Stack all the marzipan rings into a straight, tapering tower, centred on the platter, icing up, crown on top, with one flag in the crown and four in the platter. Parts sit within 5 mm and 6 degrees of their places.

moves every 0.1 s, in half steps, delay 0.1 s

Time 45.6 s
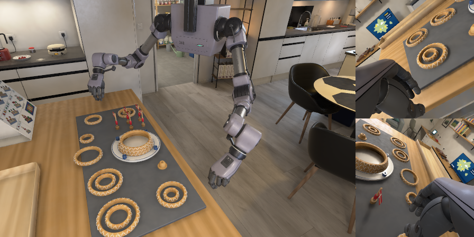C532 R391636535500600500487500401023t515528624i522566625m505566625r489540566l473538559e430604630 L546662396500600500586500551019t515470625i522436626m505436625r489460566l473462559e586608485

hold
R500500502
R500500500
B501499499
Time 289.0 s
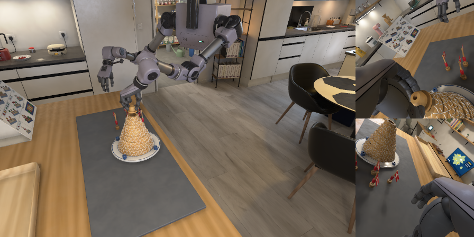C532 R394635570500600500481500402063t515508624i524586626m505586625r489540566l473538559e441608659 L452619473499600500597501476024t515472624i522432625m505434625r488457555l472460551e521593525

R479506534
R493502511500502500500
hold
hold
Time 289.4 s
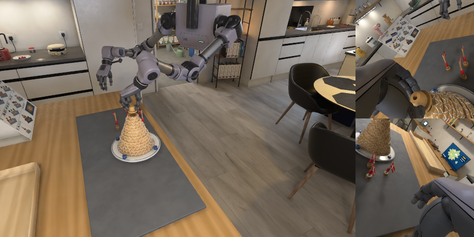C532 R392636574501600500478500402063t515508624i524586626m505586625r489540566l473538559e439603665 L452619472499600500597501476024t515472624i522432625m505434625r488457555l472460551e521593525

L498512500502500500500
R498500500 L495526497504500501500
L497528497
R500500500 L499522498502500500500
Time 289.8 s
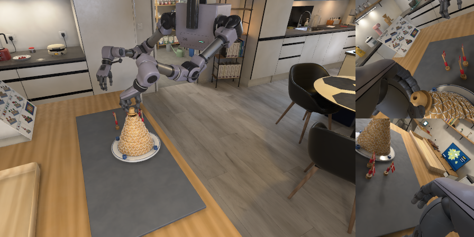C532 R391636574500600500478500402063t515508624i524586626m505586625r489540566l473538559e439603665 L451623472499600502597501476024t515472624i522432625m505434625r488457555l472460551e522593524

L500514500
hold
hold
R500502508500510500500t500501500m500498500 L500500500t500493498i500504499m500503499
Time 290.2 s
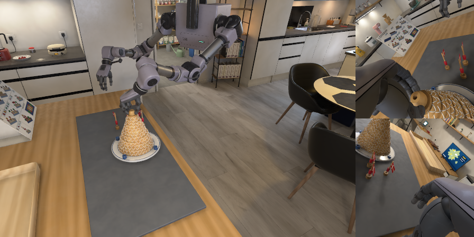C532 R391636574500600500478500402063t515508624i524586626m505586625r489540566l473538559e439603665 L451625472499600502597502476024t515472624i522432625m505434625r488457555l472460551e522594524

R503504515500520500500t500505500i500496500m500495500 Lt500498500i500501500m500501500
R504506517499524498500t500508500i499493500m500492500 Lt500501500i500499500m500499500
R503506515499524498500t500510500i499490500m500490500
R501504513499524498500t500511500i499490500m500489500 Lt500501500i500499500m500499500
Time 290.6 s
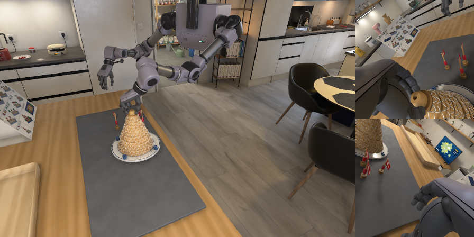C532 R392637577502600499463500407048t515515625i523579626m505577625r489540566l473538559e441601670 L451625472499600502597502476027t515474624i522431625m505433625r488457555l472460551e522594524

R503504513498524500500t500510500i499489500m500489500 Li500499500m500499500
R501504513498524500500t500510500i499494500m500495500 Lt500503500i500497500m500497500
R503504513500524498500t500503500i499494500m500495500 Lt500507500i501494500m500493500r500501503l500501503
R503504511499524498500t500503500 Lm500493500r500503506l501502505
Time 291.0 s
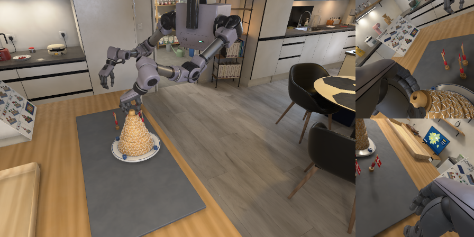C532 R392638580502600498447499415026t515526625i522569626m505568625r489540566l473538559e443601673 L451625472499600502597502476034t515477624i523427625m505429625r488457556l472461551e522594524

R502504511499526498500t500503499i500495499m500497499 L500498500r500502507l501502505
R502504511498524500500t500501500i500499500m500499500 L500490500r500501506l500501505
R502504511498524500500t500501500 L500480500r500500504l500500504
R502504511498524500500 L500466500r500500503
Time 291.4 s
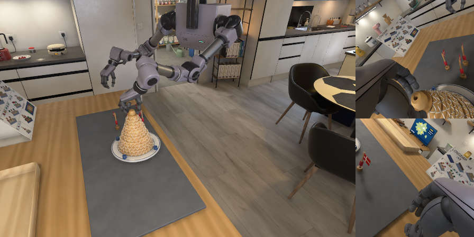C532 R393639582503600496433499426022t515528624i522566626m505565625r489540566l473538559e446603674 L451623472499600502597502476042t515481624i523424625m505425625r489460564l473463558e522593524

R502504511499524498500 L506458499
R503504511499524498500 L537466493500496500500
R503504511498524500500 L572486485500490500500
R503504511498524500500 L602506480500484498500
